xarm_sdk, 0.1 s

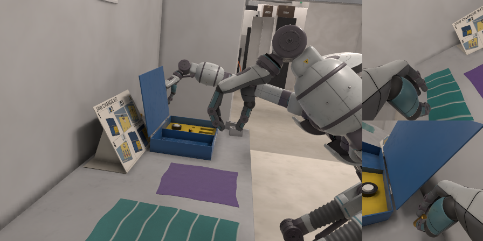R 855 -635 140, 7 5 -100, 81 58 9, 6, tips 22 43 153, 34 68 154, 9 71 155. L 643 526 356, 0 0 -100, -100 0 0, 29, tips 22 -33 154, 34 -82 155, 9 -82 155. Base. Camera 795 1386 598, -2 -96 -27, -100 0 8
right.set_servo_cartesian([855.3, -635.5, 139.8, 175.1, 0.2, 125.8])
right.set_gripper_position(45)
right.move_thumb(22.2, 42.6, 153.1)
right.move_index(33.6, 67.6, 154.1)
right.move_middle(8.6, 70.9, 154.9)
left.set_servo_cartesian([642.9, 526.0, 356.4, 180.0, 0.0, -90.0])
left.set_gripper_position(205)
left.move_thumb(21.9, -33.2, 153.6)
left.move_index(33.8, -82.0, 155.0)
left.move_middle(8.7, -82.5, 154.5)
base.move(0.0, 0.0, 0.0)

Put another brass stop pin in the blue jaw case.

right.set_servo_cartesian([809.5, -626.8, 164.1, 175.4, 0.2, 131.1])
right.set_gripper_position(0)
right.move_thumb(22.2, 57.6, 148.3)
right.move_index(32.3, 62.4, 152.2)
right.move_middle(8.2, 62.0, 151.1)
left.set_servo_cartesian([642.3, 526.1, 356.7, 180.0, 0.0, -90.0])
left.set_gripper_position(203)
left.move_thumb(21.8, -33.5, 153.6)
left.move_middle(8.7, -82.4, 154.6)
